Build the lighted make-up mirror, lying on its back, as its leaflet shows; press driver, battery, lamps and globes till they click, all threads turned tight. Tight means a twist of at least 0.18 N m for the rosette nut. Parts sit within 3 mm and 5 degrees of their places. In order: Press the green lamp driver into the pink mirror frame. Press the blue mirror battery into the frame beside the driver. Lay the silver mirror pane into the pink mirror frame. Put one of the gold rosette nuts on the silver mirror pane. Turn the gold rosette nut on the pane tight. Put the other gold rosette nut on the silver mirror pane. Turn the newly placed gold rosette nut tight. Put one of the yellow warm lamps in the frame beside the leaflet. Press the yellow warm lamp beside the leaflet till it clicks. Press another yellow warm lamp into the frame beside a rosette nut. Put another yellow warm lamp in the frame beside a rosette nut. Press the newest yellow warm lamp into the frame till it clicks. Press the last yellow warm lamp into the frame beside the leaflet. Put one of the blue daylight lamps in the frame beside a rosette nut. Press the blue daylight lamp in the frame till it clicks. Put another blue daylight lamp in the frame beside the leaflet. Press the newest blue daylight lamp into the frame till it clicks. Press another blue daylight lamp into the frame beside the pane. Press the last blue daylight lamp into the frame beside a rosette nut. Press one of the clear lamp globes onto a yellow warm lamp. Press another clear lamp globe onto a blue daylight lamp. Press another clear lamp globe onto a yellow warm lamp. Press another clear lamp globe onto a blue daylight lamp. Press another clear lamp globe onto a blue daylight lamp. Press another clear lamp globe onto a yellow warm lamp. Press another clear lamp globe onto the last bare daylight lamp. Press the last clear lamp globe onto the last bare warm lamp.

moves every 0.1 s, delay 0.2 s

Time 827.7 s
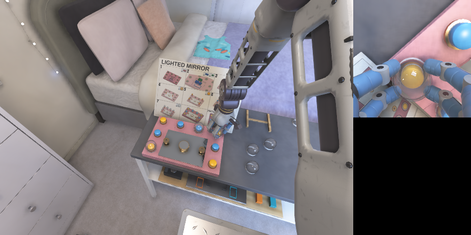C550 R548653357500600500417500444027t519479645i518522645m482522645r482478645e550505318

Rt499522491i500467485m500467485r500534485
Rt499523490i500466484r500534484
R500512499t499518493i500473489m500474489r500527489
R500507499t500506499i500490498m500490498r500510498
R500501500t500499500i500500501m500500501r500500501
R500499500
R500499500t500500499i500500499m500500499r500500499
R500498500t500500499i500500499m500500499r500500499
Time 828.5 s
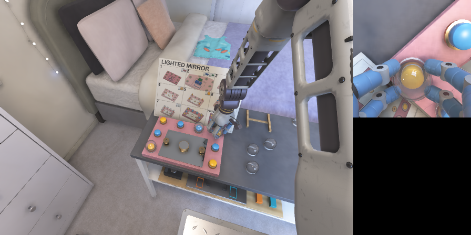C550 R548652357500600500417500444029t519478646i518523646m482523646r482477646e550505317

R500496500t500498500i500502499m500502499r500498499
R501487500t499493500i500507500m500507500r500493500
R505477499t499487501i500513500m500512500r500488500
R517467497i500511501m500511501r500489501
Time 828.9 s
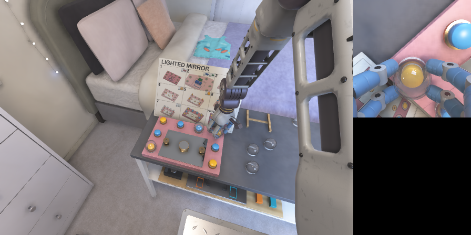C550 R548652357500600500417500444033t519476645i518525646m482525645r482475646e550504317

R531464495m500507501r500493501
R544471492
R554482490
R559491489
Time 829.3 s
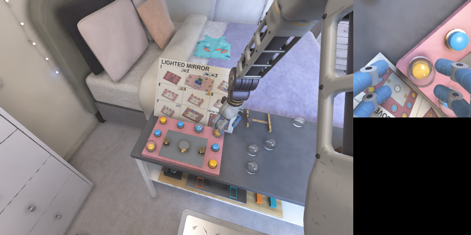C550 R555639356500600500417500444056t518464646i518536646m482536646r482464646e555495308

R560498489
R559505489
R558511489
R554521490
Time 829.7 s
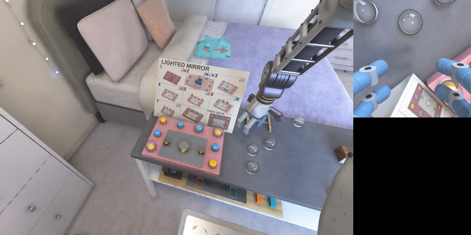C550 R580634352499600500417500444057t518463646i518537646m482537646r482463647e569492303

R547528492
R533528494
R520523496
R509513499
